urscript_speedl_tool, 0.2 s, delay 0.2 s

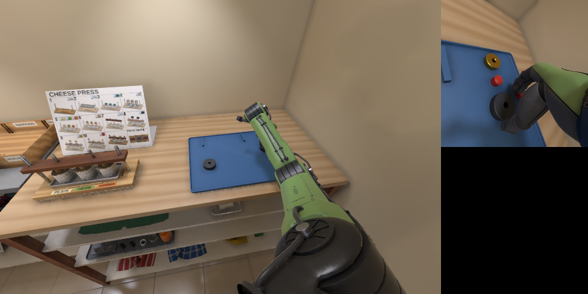R 227 521 630, 18 97 -16, 66 0 76, 66, tips 15 6 125, 23 87 126, 6 87 126, -10 40 66. Base. Head -38 41. Camera 1431, 0 66 75, 100 0 0

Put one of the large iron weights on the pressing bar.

speedl(in_tool([0.013, 0.003, 0.048, -0.04, 0.04, -0.05]), a=5)
rq_move(79)
set_thumb([0.000, 0.000, 0.000])
set_index([0.000, 0.000, 0.000])
set_middle([0.000, 0.000, 0.000])
set_ring([0.000, 0.000, 0.000])
set_base([0.000, 0.000, 0.00])
set_head([0.00, 0.00])
